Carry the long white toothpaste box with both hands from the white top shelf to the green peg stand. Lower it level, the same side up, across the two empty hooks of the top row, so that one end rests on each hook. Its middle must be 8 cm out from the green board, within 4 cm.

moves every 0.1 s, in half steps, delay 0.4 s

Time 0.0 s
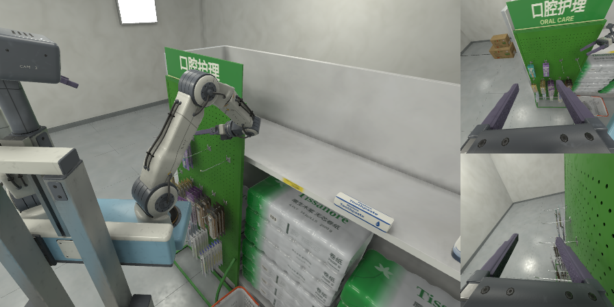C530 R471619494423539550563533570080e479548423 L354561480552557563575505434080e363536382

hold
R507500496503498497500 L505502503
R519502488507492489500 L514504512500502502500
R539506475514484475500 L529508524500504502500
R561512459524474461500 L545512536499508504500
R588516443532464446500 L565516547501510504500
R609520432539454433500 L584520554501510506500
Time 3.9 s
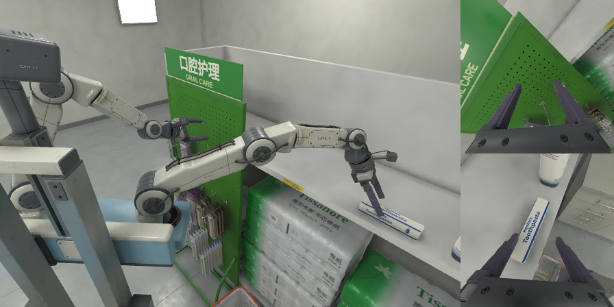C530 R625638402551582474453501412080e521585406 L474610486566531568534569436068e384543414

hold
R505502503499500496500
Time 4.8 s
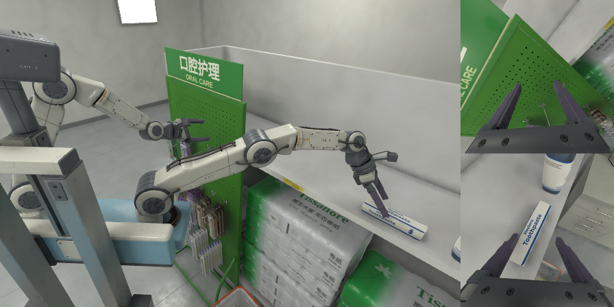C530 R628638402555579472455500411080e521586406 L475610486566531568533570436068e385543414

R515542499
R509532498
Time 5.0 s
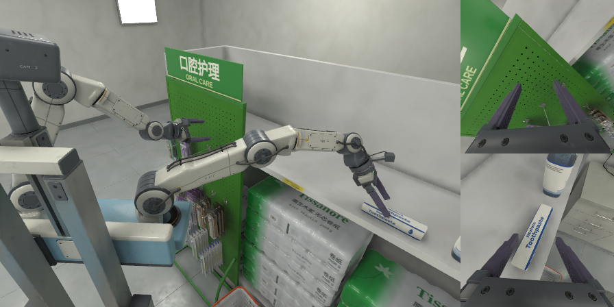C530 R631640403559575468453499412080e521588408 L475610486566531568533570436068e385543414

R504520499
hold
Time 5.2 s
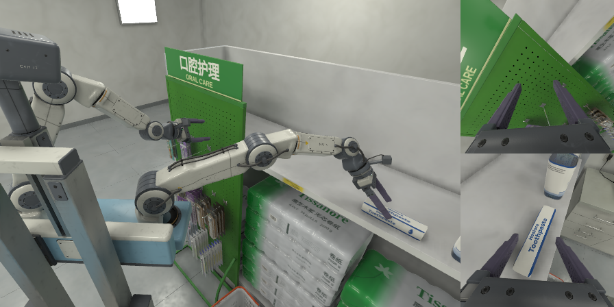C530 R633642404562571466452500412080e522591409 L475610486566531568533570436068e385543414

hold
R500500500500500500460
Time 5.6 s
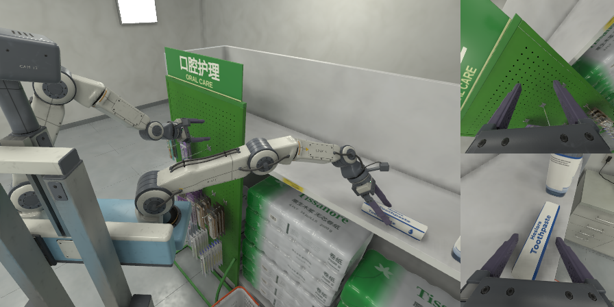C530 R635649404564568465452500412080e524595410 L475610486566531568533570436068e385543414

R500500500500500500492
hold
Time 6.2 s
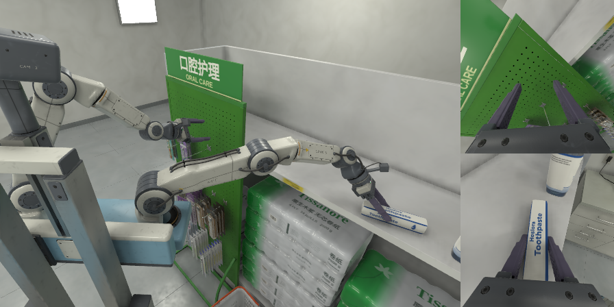C530 R635649404564568465452500412041e524596410 L475610486566531568533570436068e385543414

R459500533500502500500 L534524496515506506500
R441500547500504500500 L551536494523508508500
R420500565 L568546492530510512500
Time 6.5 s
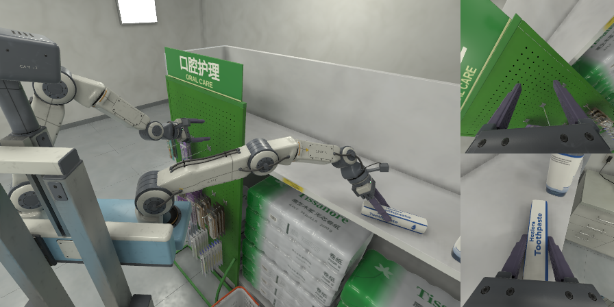C530 R635649404564568465452500412041e524595410 L475610486566531568533570436068e385543414

R407500576500504500500 L579556489536512513500
R397500582500504500500 L588560487538512513500
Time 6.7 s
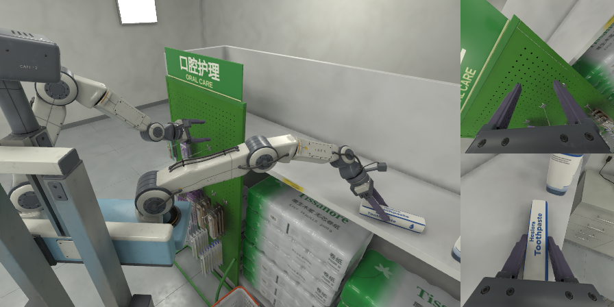C530 R634649405564568465452500412041e523593410 L476611486567530568533571437068e386544414

R395500585500506500500 L590564487540512514497
R393502585500506500500 L590566487540512514500
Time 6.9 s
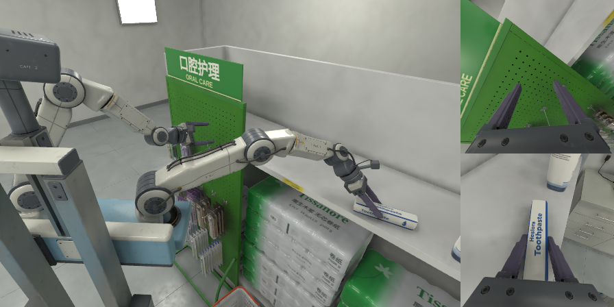C530 R629649409564568464451500413041e521588412 L481614486567527569529576442068e390546416

R393502585500506500500 L588568487540514514500
R393502585500506500500 L586570486538514511500
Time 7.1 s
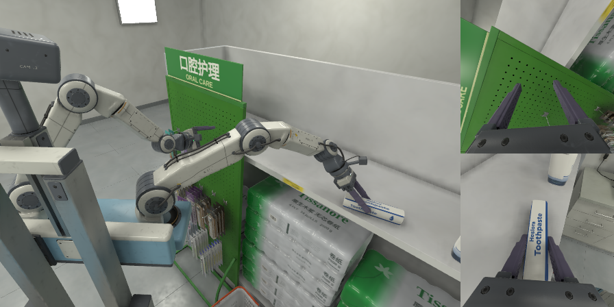C530 R621649415564568463450500413041e517581415 L487619485569523569524582449068e396550417

R392502587500506500500 L586572486538514511500
R392502587 L586574486538512513500
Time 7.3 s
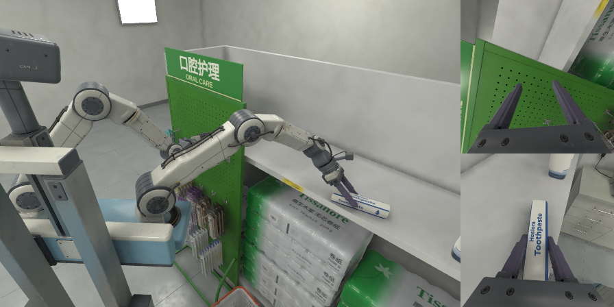C530 R613649422563568463449500414041e512576419 L495624484570518569519588457065e404556419

R395502585500506500500 L583572488538512513500
R403502577 L576566486534512512500
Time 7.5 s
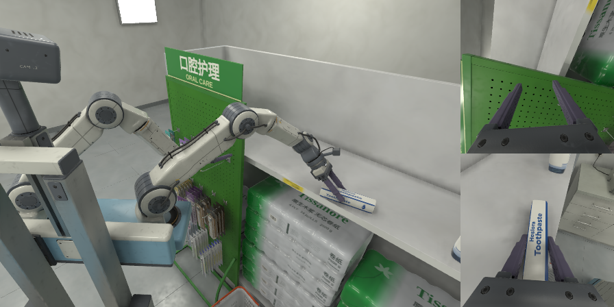C530 R604649429563568462448500415041e508572422 L502629483572514568514593467065e411563420

R413502567 L567558488531510510500
R433502554500504500500 L552546490523508508500
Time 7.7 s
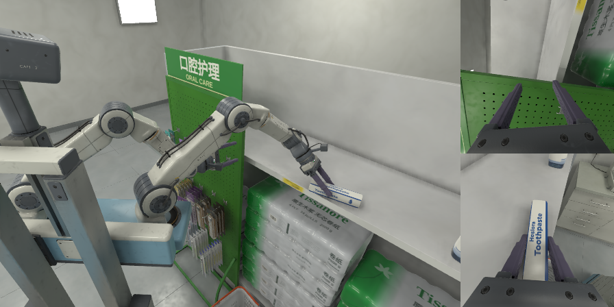C530 R595649435562568461447500415041e503568426 L509635482574509567510597476065e417571421

R451502539500504500518 L537534493517506506500
R471502524 L521520497
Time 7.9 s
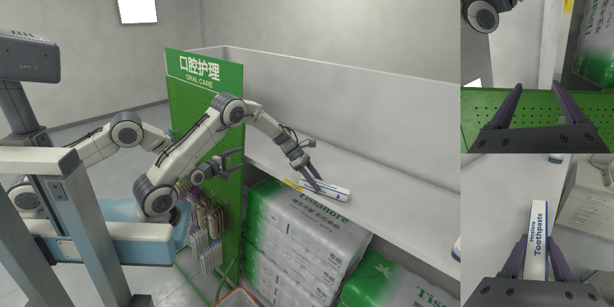C530 R587649442562568460446500416041e499566430 L516641481576505565505599486065e422580422

hold
hold
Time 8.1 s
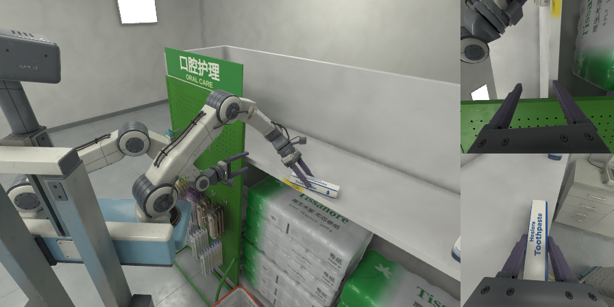C530 R580649447561568459445500417041e495565433 L521645480577502563502600494065e426588423

R500498500
R507498496503500505500
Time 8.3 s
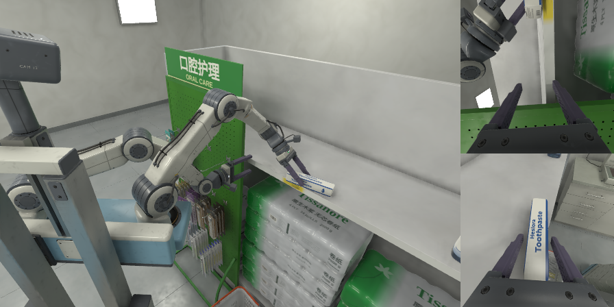C530 R576649450561568459444500417059e493565435 L524648480578500562500600499065e427593423

R515498489506500508500
R530498479509500515500
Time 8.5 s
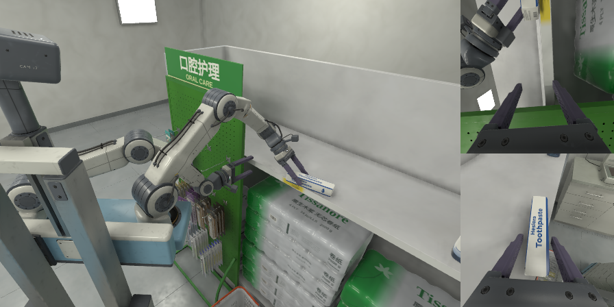C530 R575649451561568459443500417059e492565436 L525649480578500562500600500065e428595423

R545498470514498520500
R557500460519498525500
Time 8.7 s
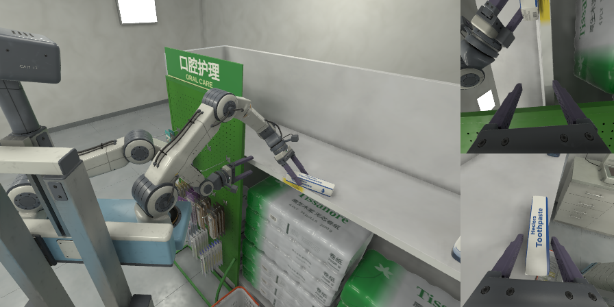C530 R575649451561568458443500417059e492565436 L525649480578500562500600500065e428595423

R567500453521500530497
R567502453521500530500
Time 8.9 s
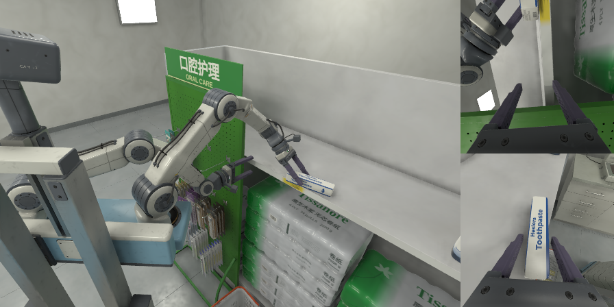C530 R576649450559570460443500418059e493564435 L525649480579500562500600500065e428595423

R562502458520500528500
R547504466517498523500
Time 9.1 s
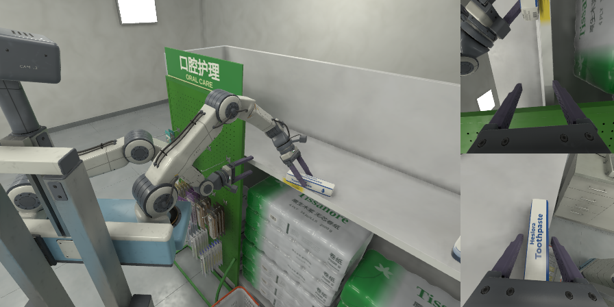C530 R579649449556573461444500417059e495565433 L525649480579500562500600500065e428595423

R534502478513498515500
R520500486
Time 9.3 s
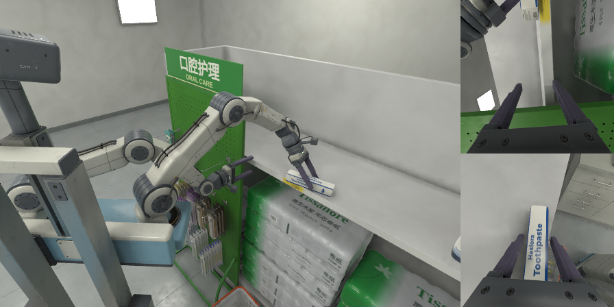C530 R585649444548581467443499418056e499565429 L525649480579500562500600500065e428595423

R510500494
R502500499501500502500
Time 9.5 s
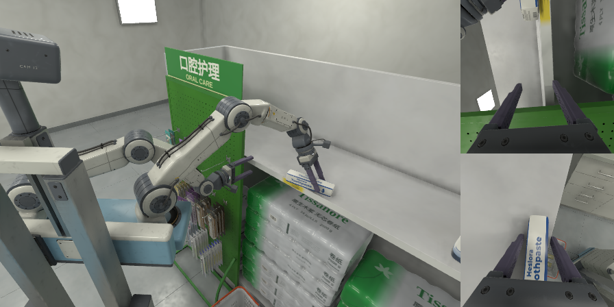C530 R590649441541586471443499418056e503568426 L525649480579500562500600500065e428595423

R500500500502500500481
hold
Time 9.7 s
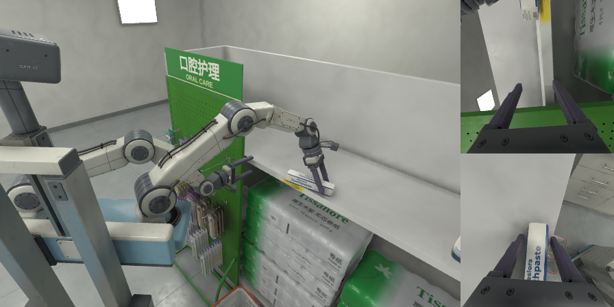C530 R593650439537589474444500417056e506570424 L525649480579500562500600500065e428595423

R500498500500500500500
R500498500500500500493
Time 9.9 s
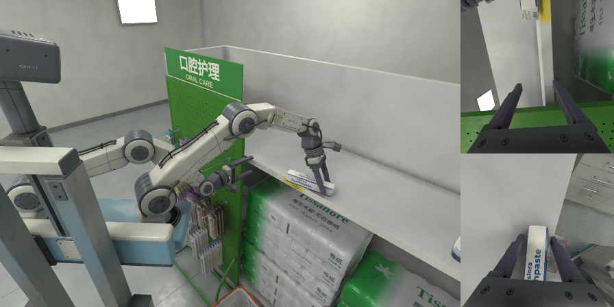C530 R594650439537590475444500417056e507571423 L525649480579500562500600500065e428595423

hold
R490498508
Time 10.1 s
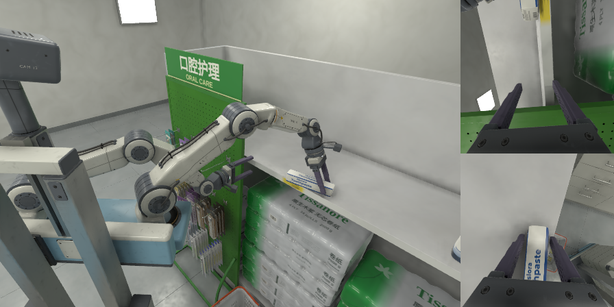C530 R594650439536590476444500417041e508572423 L525649480579500562500600500065e428595423

R479498518
R458500535
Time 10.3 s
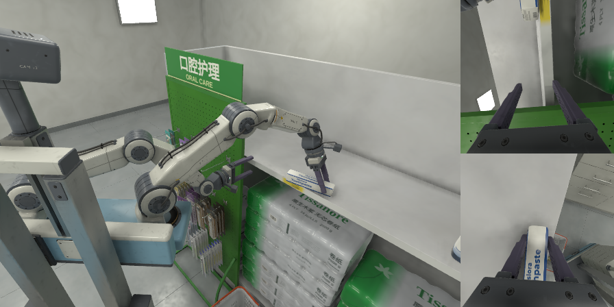C530 R594650439536590476444500417041e508571423 L525649480579500562500600500065e428595423

R441500549
R420500565
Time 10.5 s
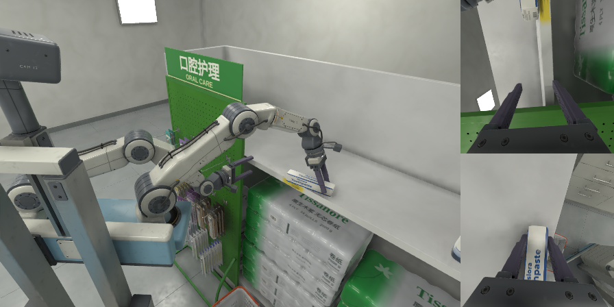C530 R594650439536590476444500417041e508571423 L525649480579500562500600500065e428595423

R405500576
R394500579
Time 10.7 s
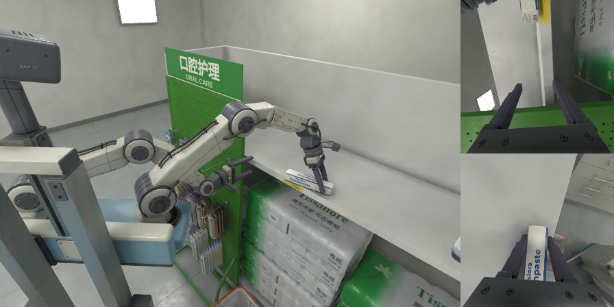C530 R592650440537590476444500417041e507571423 L525649480579500562500600500065e428595423

R389500576
R393500566
